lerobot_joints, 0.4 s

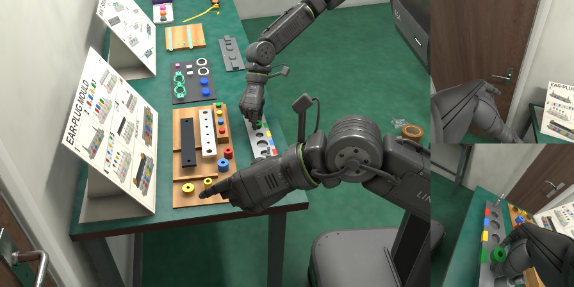R joints 24 51 -56 94 80 -42 -45, 416 -188 34, -6 3 -100, 40 92 0, 18, tips 13 19 105, 12 61 105, 5 38 53, -8 35 48, -18 35 43. L joints -8 58 15 125 52 -56 77, 500 332 341, 43 -61 -67, -82 -57 0, 61, tips 13 11 103, 13 -89 104, 5 -37 63, -9 -34 56, -18 -33 50. Torso joints 852. Base. Camera 494 777 812, 4 -75 -66, -100 1 -7
{"right_j1.pos": 23.6, "right_j2.pos": 50.8, "right_j3.pos": -56.2, "right_j4.pos": 93.7, "right_j5.pos": 80.4, "right_j6.pos": -42.4, "right_j7.pos": -44.9, "right_grip.pos": 22, "right_thumb_x.pos": 12.5, "right_thumb_y.pos": 18.6, "right_thumb_z.pos": 104.9, "right_index_x.pos": 12.0, "right_index_y.pos": 60.7, "right_index_z.pos": 105.4, "right_middle_x.pos": 5.2, "right_middle_y.pos": 37.6, "right_middle_z.pos": 53.3, "right_ring_x.pos": -8.2, "right_ring_y.pos": 35.0, "right_ring_z.pos": 47.7, "right_little_x.pos": -18.3, "right_little_y.pos": 34.8, "right_little_z.pos": 43.1, "left_j1.pos": -7.7, "left_j2.pos": 57.6, "left_j3.pos": 15.4, "left_j4.pos": 124.9, "left_j5.pos": 51.5, "left_j6.pos": -56.0, "left_j7.pos": 77.0, "left_grip.pos": 75, "left_thumb_x.pos": 12.7, "left_thumb_y.pos": 10.6, "left_thumb_z.pos": 103.2, "left_index_x.pos": 13.1, "left_index_y.pos": -88.9, "left_index_z.pos": 103.9, "left_middle_x.pos": 4.8, "left_middle_y.pos": -36.5, "left_middle_z.pos": 62.6, "left_ring_x.pos": -8.5, "left_ring_y.pos": -33.7, "left_ring_z.pos": 55.7, "left_little_x.pos": -18.1, "left_little_y.pos": -32.7, "left_little_z.pos": 50.1, "t1.pos": 851.6, "forward.pos": 0.0, "left.pos": 0.0, "turn_left.pos": 0.0}

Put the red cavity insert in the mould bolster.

{"right_j1.pos": 23.7, "right_j2.pos": 51.0, "right_j3.pos": -56.1, "right_j4.pos": 94.0, "right_j5.pos": 80.4, "right_j6.pos": -42.6, "right_j7.pos": -44.6, "right_grip.pos": 28, "right_thumb_x.pos": 12.5, "right_thumb_y.pos": 14.1, "right_thumb_z.pos": 104.9, "right_index_x.pos": 12.0, "right_index_y.pos": 63.8, "right_index_z.pos": 105.4, "right_middle_x.pos": 5.2, "right_middle_y.pos": 36.5, "right_middle_z.pos": 60.5, "right_ring_x.pos": -8.2, "right_ring_y.pos": 34.0, "right_ring_z.pos": 52.6, "right_little_x.pos": -18.3, "right_little_y.pos": 33.8, "right_little_z.pos": 46.2, "left_j1.pos": -7.7, "left_j2.pos": 57.7, "left_j3.pos": 15.4, "left_j4.pos": 124.9, "left_j5.pos": 51.5, "left_j6.pos": -56.0, "left_j7.pos": 77.0, "left_grip.pos": 75, "left_thumb_x.pos": 12.6, "left_thumb_y.pos": 10.3, "left_thumb_z.pos": 103.3, "left_index_x.pos": 13.3, "left_index_y.pos": -89.0, "left_index_z.pos": 104.2, "left_middle_x.pos": 4.7, "left_middle_y.pos": -36.5, "left_middle_z.pos": 62.6, "left_ring_x.pos": -8.6, "left_ring_y.pos": -34.4, "left_ring_z.pos": 56.2, "left_little_x.pos": -17.4, "left_little_y.pos": -32.5, "left_little_z.pos": 50.2, "t1.pos": 851.6, "forward.pos": 0.0, "left.pos": 0.0, "turn_left.pos": 0.0}
